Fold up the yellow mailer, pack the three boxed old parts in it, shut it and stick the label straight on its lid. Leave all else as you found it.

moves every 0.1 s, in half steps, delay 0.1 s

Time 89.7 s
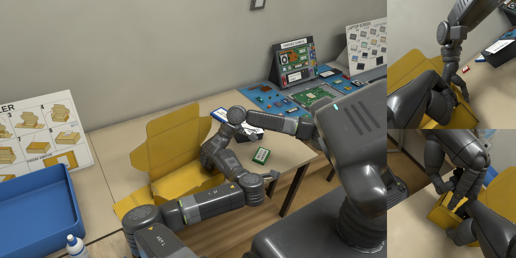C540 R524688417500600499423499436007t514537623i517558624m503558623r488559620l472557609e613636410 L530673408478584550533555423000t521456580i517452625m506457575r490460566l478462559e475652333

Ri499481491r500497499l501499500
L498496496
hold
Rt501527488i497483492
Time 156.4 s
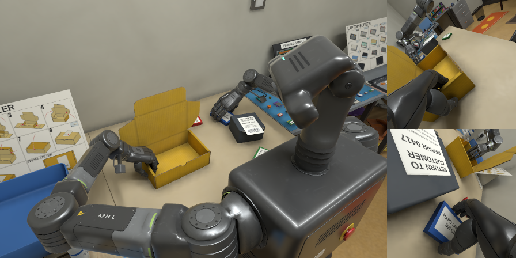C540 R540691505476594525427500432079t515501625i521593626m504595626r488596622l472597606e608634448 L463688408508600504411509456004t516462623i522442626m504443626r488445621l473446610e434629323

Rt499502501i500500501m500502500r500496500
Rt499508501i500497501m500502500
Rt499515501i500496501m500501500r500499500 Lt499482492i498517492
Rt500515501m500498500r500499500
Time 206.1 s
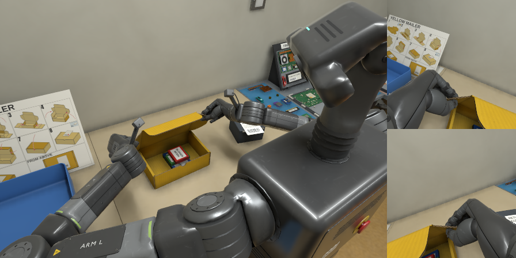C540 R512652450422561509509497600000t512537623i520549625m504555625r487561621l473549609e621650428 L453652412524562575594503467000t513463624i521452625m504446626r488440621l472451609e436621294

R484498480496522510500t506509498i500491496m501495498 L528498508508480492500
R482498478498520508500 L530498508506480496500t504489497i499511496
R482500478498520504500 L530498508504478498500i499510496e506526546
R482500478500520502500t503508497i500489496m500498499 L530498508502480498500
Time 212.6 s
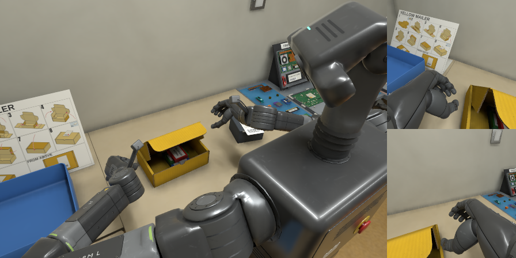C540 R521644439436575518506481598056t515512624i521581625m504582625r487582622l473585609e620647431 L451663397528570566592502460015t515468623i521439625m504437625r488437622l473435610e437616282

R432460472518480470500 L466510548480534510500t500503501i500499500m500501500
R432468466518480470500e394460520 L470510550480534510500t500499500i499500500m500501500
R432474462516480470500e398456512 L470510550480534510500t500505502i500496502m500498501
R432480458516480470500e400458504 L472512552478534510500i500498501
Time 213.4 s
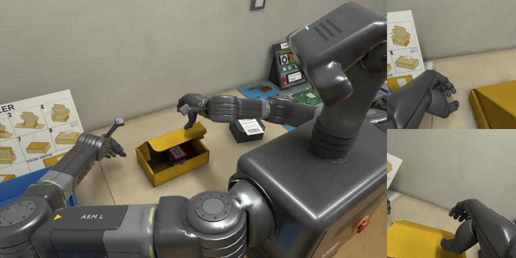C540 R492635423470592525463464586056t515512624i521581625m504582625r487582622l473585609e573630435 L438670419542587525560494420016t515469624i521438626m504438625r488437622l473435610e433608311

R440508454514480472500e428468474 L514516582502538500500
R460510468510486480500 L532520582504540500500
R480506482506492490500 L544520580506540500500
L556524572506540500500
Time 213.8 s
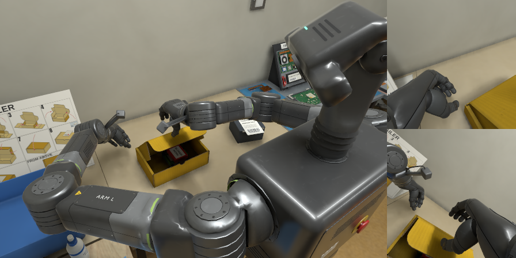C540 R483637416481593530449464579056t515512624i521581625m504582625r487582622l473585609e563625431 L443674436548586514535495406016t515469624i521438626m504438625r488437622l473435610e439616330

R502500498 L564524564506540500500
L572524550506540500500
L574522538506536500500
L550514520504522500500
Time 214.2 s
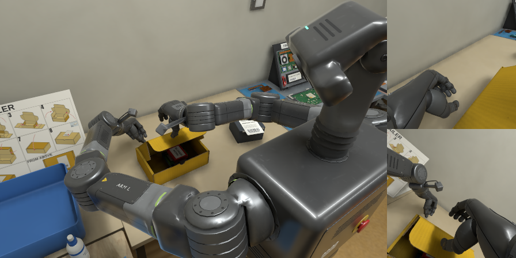C540 R483638416481593530449464578056t515512624i521581625m504582625r487582622l473585609e562625430 L455679446552586504510499401016t515469624i521438626m504438625r488437622l473435610e447622343

hold
L502498498500502500500
hold
hold
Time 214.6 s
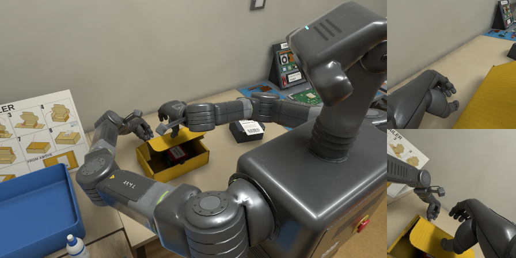C540 R482638416481593530449464578056t515512624i521581625m504582625r487582622l473585609e562625430 L459680447552585501503500400016t515469624i521438626m504438625r488437622l473435610e451625349

hold
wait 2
R504496498
R506496498
hold
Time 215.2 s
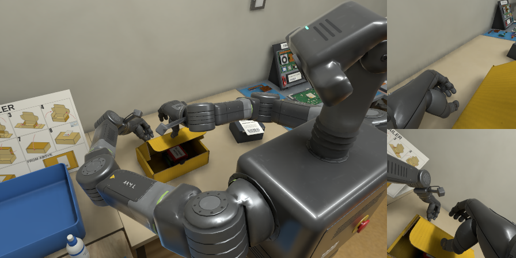C540 R483637416481593530449464578056t515512624i521581625m504582625r487582622l473585609e562625430 L459680447552585501503500400016t515469624i521438626m504438625r488437622l473435610e451625349

hold
R502498500
hold
R504508500498500500500 L510498496
R506526498496500498500 L522500490
R506540498494500496500 L526502486
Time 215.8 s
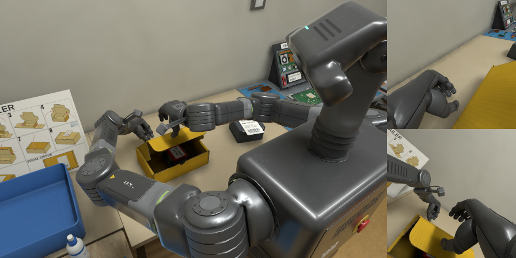C540 R483639416481594529449465579056t515512624i521581625m504582625r487582622l473585609e563627430 L460680447552585502503500400016t515469624i521438626m504438625r488437622l473435610e450625347

R506540496 L522502490
R504538496 L512500494
R502538500498500500500
R500538504496500498500e510514500
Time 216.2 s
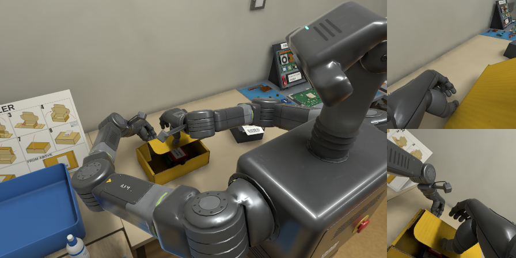C540 R483647415483595527448468579056t514511624i521581625m504582625r487582622l473585609e565631429 L463681445552585501503500400015t515468624i521438626m504438625r488437622l473435610e449625345

R498538508496500498500e508510500
R496536510492500494500t501501501 L504496500
R494534514484500490500 Lt500502501
R492528518480500488500t501503501
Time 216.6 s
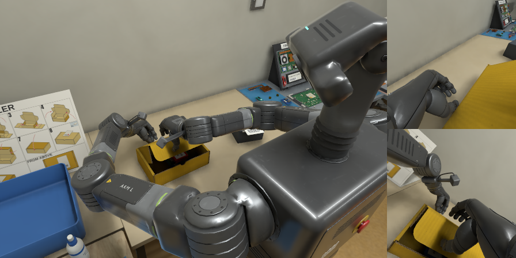C540 R483655417487597522447474581058t515509624i521581625m504582625r487582622l473585609e566633429 L463681445552585501503499400015t514468624i521438626m504438625r488437622l473435610e449625345

R492530518480500488500 Lt501502501
R494532512486500492500t501506500
R500532506t501507500
R504534500504500502500t501508500
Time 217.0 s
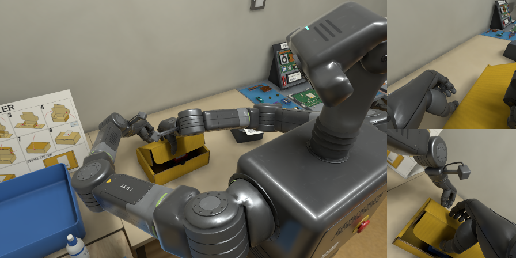C540 R481661419494599510446488583060t515507625i521581625m504582625r487582622l473585609e567635428 L463681445552585501503500400016t514469625i521438626m504438625r488437622l473435610e449625345

R508534494514500508500t501509500 Lt502502500
R510536490520500512500t500505500i499498500m500498500r500496500l500496500
R510538488524502516500t500507500i499496500m500496500r500494500l500494500e516522496
R510532490522502514500
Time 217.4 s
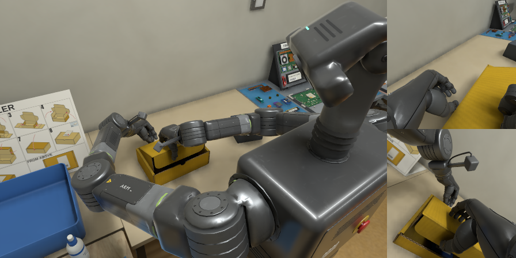C540 R482667418489598517446480582060t515507625i521582625m504583625r487582622l473584610e569639427 L463681445552585501503500400015t514468624i521438626m504438625r488437622l473435610e449625345

Ri500497500 Lt503503500
hold
R504504500498500500500
hold
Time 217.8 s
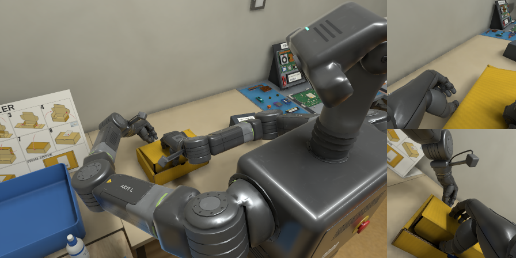C540 R482670417483595527449468580060t515506625i521580625m504582625r487577622l473579609e570641427 L463681445552585501503500400016t515468624i521438626m504438625r488437622l473435610e449626345

Rt500507500i500499500m500498500
R504502500494500496500t500502500m500499500r500499500
R504502498490500494500t500499500i500501500m500501500r500501500l500501500
R506500496488500492500t500499500i500501500m500501500r500501500l500502500
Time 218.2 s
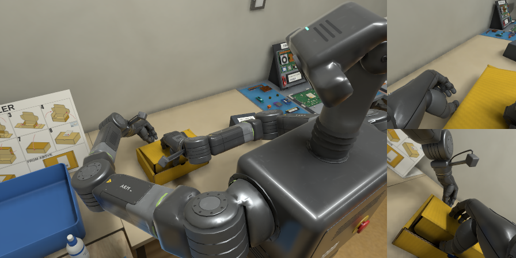C540 R483671417483595526448469580061t515506625i521581625m504583625r487577622l473579609e570641427 L463681445552585501503500400016t515469624i521438626m504438625r488437622l473435610e449626345

R506502494488500492500l500501500 Lt501502501
R506502496488500492500t500501500i500501500m500501500r500501500l500502500
R506500494488500494500t500498500i500504500m500504500r500505500l500505500
R508500494488500494500t500495500i500510500m500508501r500511500l500511499
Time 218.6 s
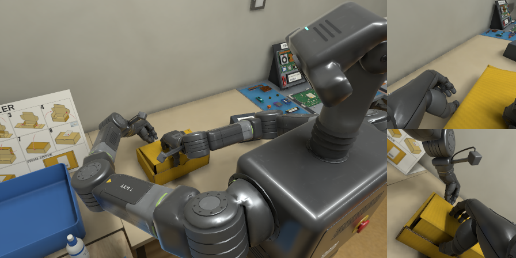C540 R483671416488597520447477582067t515503625i521583625m504585625r487579622l473580609e570640427 L463681445552585501503500400017t516469624i521438626m504438625r488437622l473435610e449626345

R508502494488500492500t500497500i500509500r500513500
R506504494486500492500t500497500i500511500m500508501r500512499l500508498
R506508494486500490500i500508499m500506500l500505498 Lt500501500
R506518494482500488500t500501500i500502500r500502500
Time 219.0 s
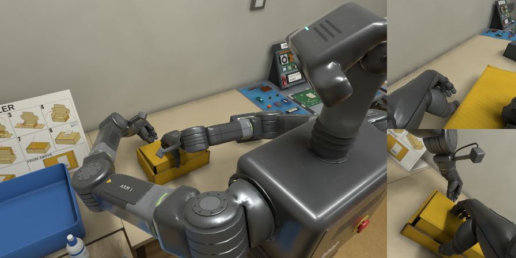C540 R484671415493599512446486583081t515499625i521594625m504594625r487593622l473592608e569641426 L463681445552585501503500400017t516469625i521438626m504438625r488437622l473435610e449626345

R506526494480500488500t500501500i500497500
R504522498484500490500m500501501
R504512498490500494500m500499501l499502499
R506494500
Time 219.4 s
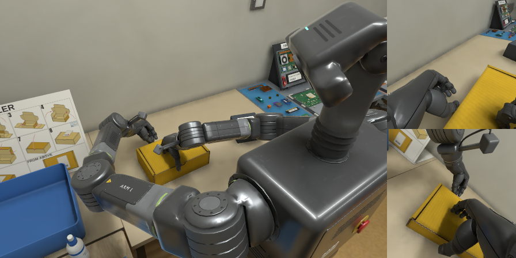C540 R485674414500600501446499584083t515499625i521595625m504598624r487595622l473594607e569642425 L463681445552585501503500400017t515469624i521438626m504438625r488437622l473435610e449626345

R510480502m500497502e500486510
R512458506m499496501
R514446506m500497500
R510460502
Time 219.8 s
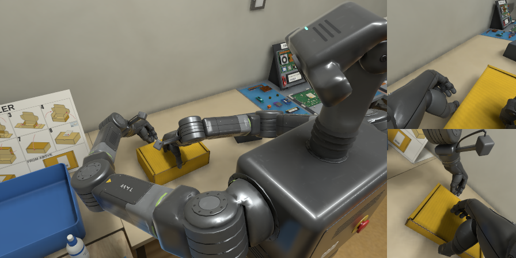C540 R486669415501600499446501584082t515499625i521595625m504596626r487595622l473593608e569638428 L463681445552585501503499400017t515470624i521438626m504438625r488437622l473435610e449625345

Lt500499500
hold
R502498500
hold
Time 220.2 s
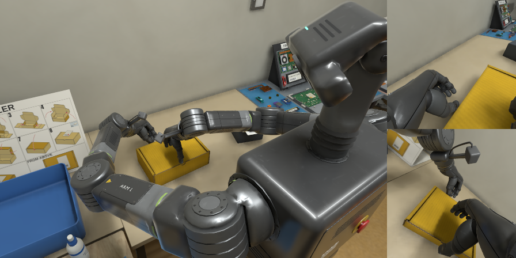C540 R487666415501600499446502584081t515499625i521595625m504595626r487595622l473593608e569638428 L463681445552585501503500400016t515469624i521438626m504438625r488437622l473435610e449625345

R526500508506502502500t500505500i500494500m500495500r500495500l500493501 L498490502500502502500t500495500i500506500m500505500r500505500l500506500
R564504520516506508500t500510500i500489500m500489500r500490500l500488501 L488478508502504504500
R596510532524508512500t500511500i500488500m500488500r500489500l499488501 L486464506506512508500t500495500i500506500m500506500r500505500l500506500e500478514
R608510534528510512500t500511500i500488500m500488500r500489500l499493499 L494458496508522514500t500495500i500507500m500506500r500505500l500506499
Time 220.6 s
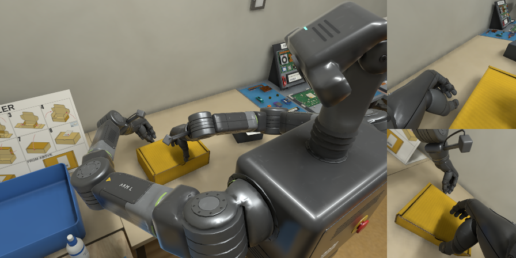C540 R495666418498600506448494585067t515505625i521587625m504587626r487588622l473583610e574639430 L461679446551586501501501400008t515465625i521443626m504442626r488441622l472440610e449625346

R608510534528510512500t500510500i500488500m500488500r500488500l499493499e598506526 L498456484512530518500t500495500i500506500m500506500r500505500l500506500
R604512532528510512500t500510500i500488500m500488500r500488500l500496500e600502522 L500462474512532518500t499495500m500506500r500505500
R602512532526510512500t500510500i500493500m500493500r500489500l500495500e602500516 L500464468512532518500t499495500i500503499r500505500l500503500
R602512534526510512500t500509500i500495500m500494500r500494500l500496500e602498510 L502466466512532518500t500495498i500504498m500502499r500503500
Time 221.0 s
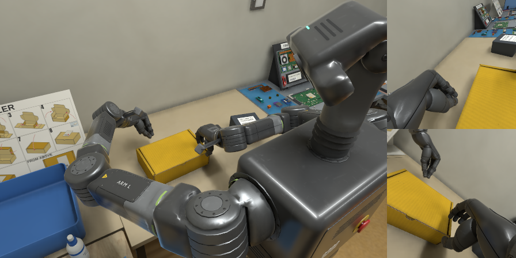C540 R516669426489596526456472585041t515518625i521572625m504573626r487574622l472575609e595641435 L460671443539592499480507402000t515460625i521448626m504449626r488447622l472446610e447620345

R604512534528510510500t500501500m500498500r500497500l500496500e604494504 L504468466512532518500t501492497i500505498m500502499
R604512534528510510500t501505499i500494499m500496499e606490496 L504468466512532520500t501493497
R602512534528508512500t500500499i500499500m500499500e608486490 L502470464514532520500t501496499i499503499
R602514534528508512500t501506499i500498500m500498500e606482484 L504472462512532518500
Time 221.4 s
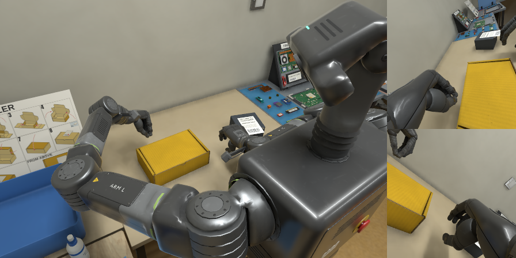C540 R540671435483586547466450579029t515524624i521567625m504568625r487569622l473571609e622639436 L460664435524597500454512412000t515458624i521448626m504450625r488449622l472447609e442616338

R602512534528510512500t500501500i500501500m499500500e602476480 L504474462512532518500
R602512534528510512500t500503500i500498500m500499500e596472476 L502470462512532518500i500504499
R602514534528510512500t499499501i500501500m500501500e588470474 L502474462512530516500
R602514536528510512500e578468472 L502478464510528516500i500504499
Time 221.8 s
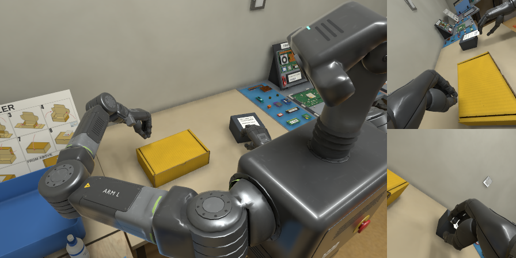C540 R561674443480574565476432570026t515527624i521567625m504568625r487569622l473571609e643633431 L460659428512599505434512426000t515458624i521448626m504450625r488449622l472447609e439614332

R580508528522508510500 L502484474508520512500t501497499i500503499
R540504512512504504500
L500498496500502500500m501500500
hold
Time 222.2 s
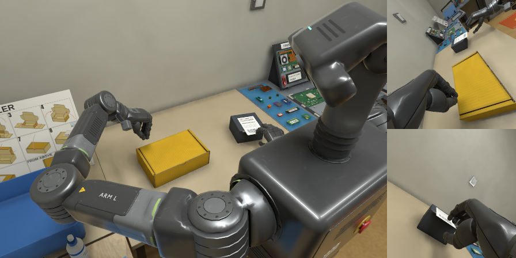C540 R571675447479566572481425563029t515525625i521568625m504569625r487569622l473571609e650630428 L460657424507599508427510432000t515459625i521450626m504451625r488449622l472447609e438613330

hold
Lt500497499
Lm499500500
hold
R498498498 L500498498
hold
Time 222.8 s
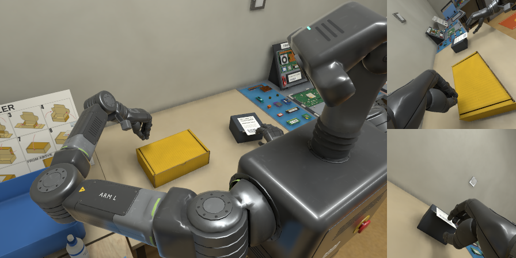C540 R571675447480566572481425563029t515525625i521568625m504569625r487569622l473571609e650630428 L460657424507599507427510432000t514460625i521450625m504450625r488449622l472447609e438613330

hold
hold
hold
R496498512t500501500i500499500m500499500r500499500l500499500 Li500500499
R492500524t500502500m500498500r500498500
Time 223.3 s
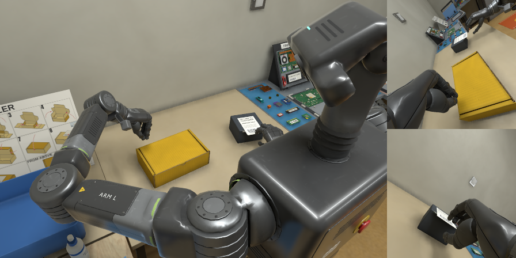C540 R571675447480566572481425563029t515525625i521568625m504569625r487569622l473571609e650630428 L460657424507599507427510432000t514460625i521450625m504450625r488449622l472447609e438613330

R490500532t501506499i500498500
R490500532t500501500m500498500l500499500
R492500532l500499500 Lt501497499
R492500528 Li500499500
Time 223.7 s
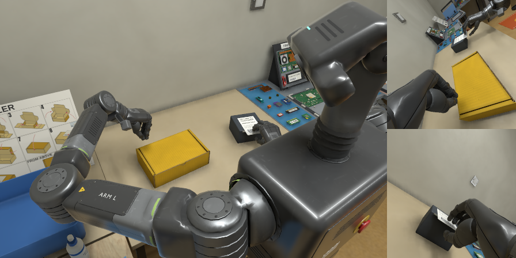C540 R568676454480566572481425563023t515529624i521566625m504567625r487567622l473570609e649629429 L460657424507599507427510432000t514460625i521451625m504450625r488449622l472447609e438613330

R494498516
R498498504
hold
Rt500504500i500498500m500497500r500496500l500497500
Rt500506500i500496500m500495500r500494500l500495500
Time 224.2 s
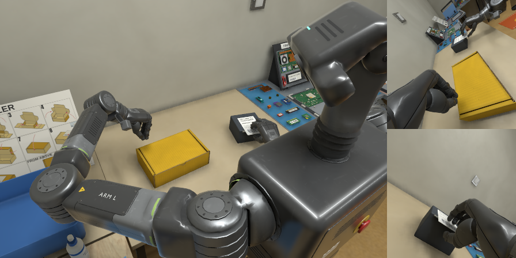C540 R567676457480566572481425563024t515527625i521566625m504566625r487567622l473569609e649628430 L460657424507599507427510432000t514461625i521451625m504450625r488449622l472447609e438613330

Ri500496500m500495500l500495500
Rt500506500i500495500m500495500r500494500l500495500
Rt500505500i500495500m500495500r500494500l500495500
Rt500505500i500495500m500495500r500494500l500495500
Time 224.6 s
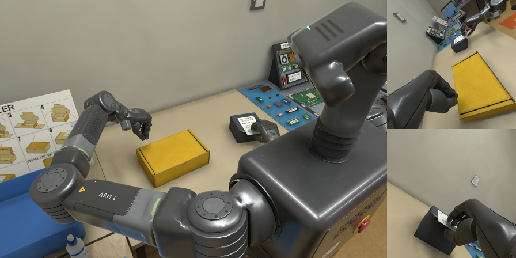C540 R567676457480566572481425563012t515534625i521561625m504560626r487560622l473563609e649628430 L460657424507599507427510432000t514461625i521451625m504450625r488449622l472447609e438613330

Rt500505500i500495500m500494500r500494500l500494500
Rt500501499i500495500m500499499r500494500l500494500
R500500500l500494500
Rt500507498i500498499m500497498r500498499
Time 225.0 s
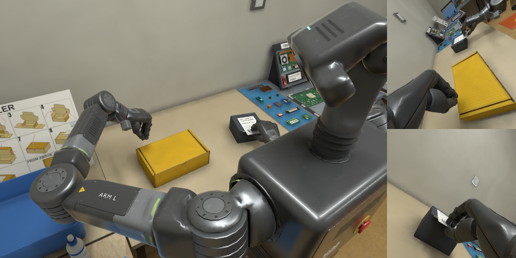C540 R567675457479566573481425563007t515536625i521557626m504558627r487554622l473557609e649628430 L460657424507599507427510432000t514461625i521451625m504450625r488449622l472447609e438613330

Rt501512497i499497498m500496499r500497499
Rt501513497
Rt501511497
Rt501509497m500495498r501495498
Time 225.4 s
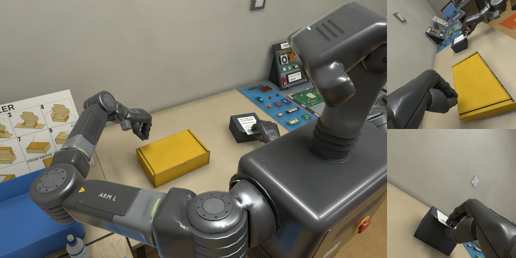C540 R567675457479565573481424563004t515539624i521556625m504557626r487554623l473553609e649628430 L460657424507599507427511432000t514461625i521451625m504450625r488449622l472447609e438613330

Rt501507498i500496499
R500504502498502502500
hold
Lt500497498
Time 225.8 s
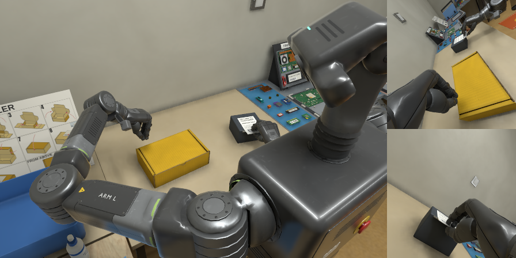C540 R567675457480565573482424563003t514539624i521556625m504557626r487554623l473553609e649629430 L460657424507599507427511432000t514461625i521451625m504450625r488449622l472447609e438613330

R500504502498500500500
Lt500496498
R502500500 Lm500501500
R502488494
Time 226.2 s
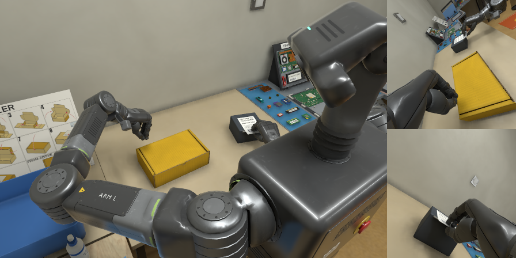C540 R567675457480565573482424563003t515539624i521555625m504557625r487554623l473553609e649629430 L460657424507599507427511432000t514461624i521452625m504450625r488449622l472447609e438613330

R504478490
R504470486
R502460482e506484504
R494444480500496500500r501500500e506478506
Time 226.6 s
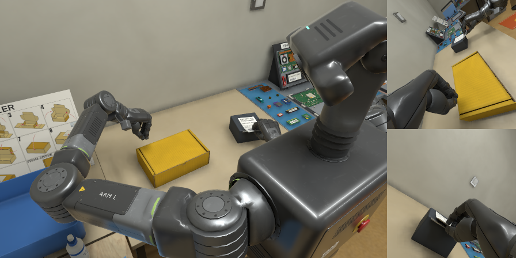C540 R568672456480566572482425563000t515542624i521555625m504554624r487550621l473553609e650627430 L460657425507599507427510432000t514461624i521452625m504451625r488449622l472447609e438613330

R478434476500494500500r500501500e498484508
R454430470500492500500i500496499l500499500e474502516
R430436466500492500500e446520526
R414448464500490500500e422532532 L500500498
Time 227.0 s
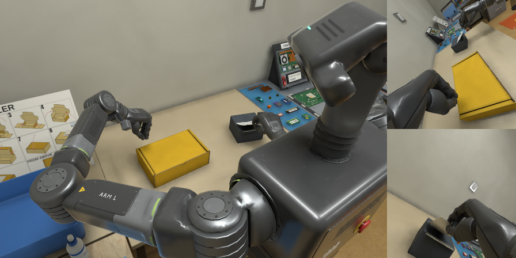C540 R563660451477566572480425563000t515542624i521555625m504554624r488550621l473553609e649625432 L460657424507599507427510432000t514461624i521452625m504451625r488449622l472447609e438613330

R408458464502490500500m500498500e406534530
R404468464502490500500e396536526
R402472466500490500500m500497499e396540516
R402478466500490500500e406556496
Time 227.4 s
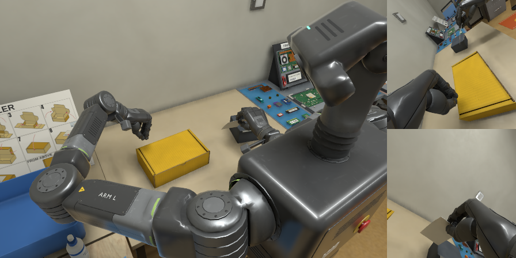C540 R545651444472566570475425561000t515542624i521554625m504554625r488550621l473552609e630632438 L460657424507599507427510432000t514461624i521452625m504451625r488449622l472447609e438613330

R402482466500490502500e412564482
R402486466500490502500e414562470
R402490466502490502500e412548472
R402494466502490500500e410528478
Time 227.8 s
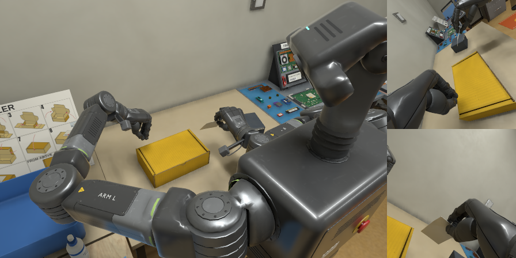C540 R524647437468566568471425559000t515542624i521554625m504553624r488550621l473552609e611643435 L460657424507599507427510432000t514461624i521452625m504451625r488449622l472447609e438613330

R402498466500490500500e410514482
R402502466500488502500e412508480
R404508464500488502500e418508476
R408518464500490500500e426508472
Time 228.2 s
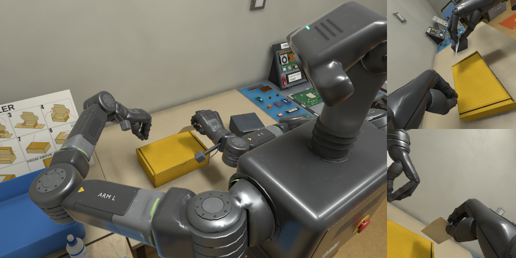C540 R503647430463566566467425557000t515542624i521554625m504553624r488550621l473552609e592648430 L460657424508599507427511432000t514461624i521452625m504451625r488449622l472447609e438613330

R424530466500492500500e442508472
R460542480
R492550490
R510546492
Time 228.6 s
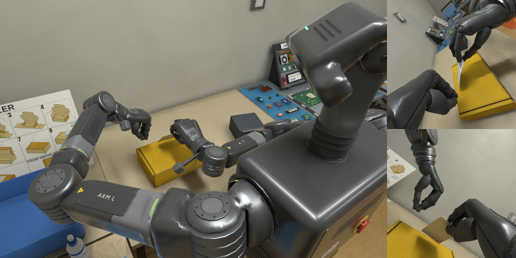C540 R487655423460566564464425555000t515542624i521554625m504553624r488550621l473552609e581651424 L459657424508599507427511432000t514461624i521452625m504451625r488449622l472447609e438613330

R514540488
R512538486500498500500
R510536486e508512492
R510538488e508510492
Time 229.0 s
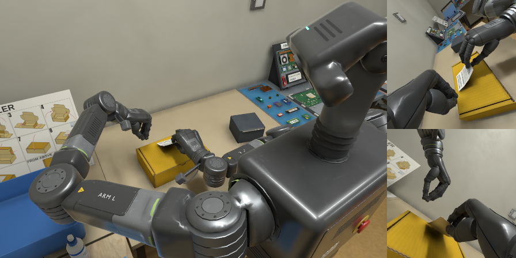C540 R488662421459566563464425555000t515542624i521554625m504553624r488550621l473552609e583654422 L460657424507599507427511432000t514461624i521452625m504451625r488449622l472447609e438613330

R508532492e506508492
R506518496
hold
hold
